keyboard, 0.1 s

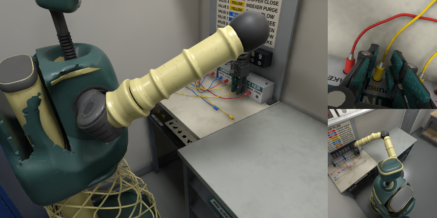R 335 668 1130, 1 100 0, -48 1 87, 24. Base. Camera 1585, -5 56 83, 100 9 0

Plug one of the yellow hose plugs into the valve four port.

> r3
